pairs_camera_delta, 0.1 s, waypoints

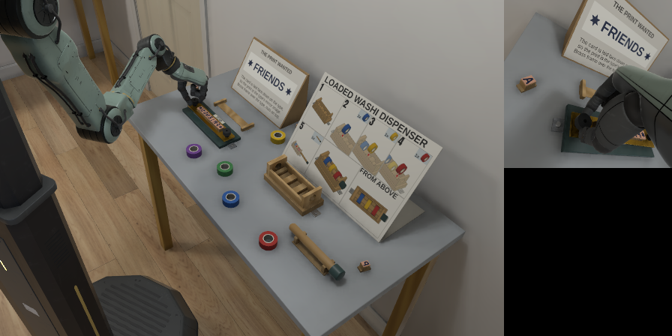R -201 -240 1628, -1 73 69, 97 -16 18, 7, tips 14 38 147, 23 74 150, 8 54 76, -13 51 67. Base. Camera 996, 1 -73 -69

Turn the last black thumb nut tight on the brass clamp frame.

position x=-2 y=+0 z=-1 rotation rx=-0.3 ry=+5.7 rz=+5.4 grip=-7 thumb thumb_x=+16 thumb_y=+28 thumb_z=-10 index index_x=+3 index_y=-27 index_z=-11 middle middle_x=+0 middle_y=+0 middle_z=+0 ring ring_x=+0 ring_y=+1 ring_z=+0 | base forward=+1 left=+0 turn_left=+0.0
